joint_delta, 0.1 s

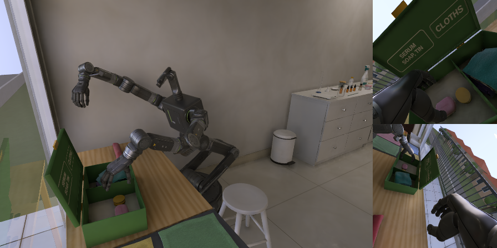R joints 143 13 -108 28 -46 83 152, 694 -132 1074, 0 0 -100, 68 74 0, 28, tips 15 26 124, 21 68 126, 4 68 125, -13 69 122, -28 71 109. L joints 98 40 -37 49 62 -79 -18, 735 426 851, 3 -1 -100, -97 25 -4, 74, tips 15 -2 124, 21 -91 125, 4 -91 125, -12 -91 121, -27 -91 108. Torso joints 98. Base. Camera 978 1249 1419, -56 -75 -35, -80 60 -1

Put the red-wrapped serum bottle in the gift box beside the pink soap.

R500500500500500500500501t500500500i500500500m500500500r500500500l500500500 L474517510605499482574499t500499500i500500500m500500500r500501500l500498500 B500500500
